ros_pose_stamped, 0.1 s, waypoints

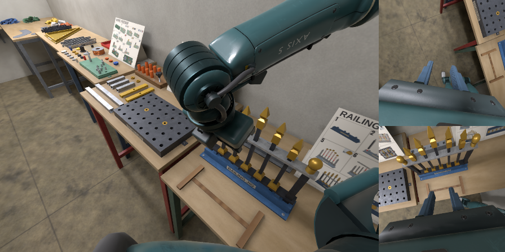R 321 -196 359, 21 -45 -87, -91 -41 0, 34. L 386 268 398, 34 -6 -94, -17 -99 0, 43. Base. Head -21 42. Camera 107 -30 633, 69 -26 -67, -35 -94 0
right_pose: {position: {x: 0.3207, y: -0.1959, z: 0.3593}, orientation: {x: 0.812, y: -0.524, z: 0.217, w: 0.139}}
right_gripper: {position: 0.0344}
left_pose: {position: {x: 0.3857, y: 0.2678, z: 0.3976}, orientation: {x: 0.981, y: -0.084, z: 0.174, w: 0.014}}
left_gripper: {position: 0.0427}
base: {forward: 0.0000, left: 0.0000, turn_left: 0.000}
head: {pan: -0.361, tilt: 0.734}

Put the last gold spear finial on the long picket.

finished: true
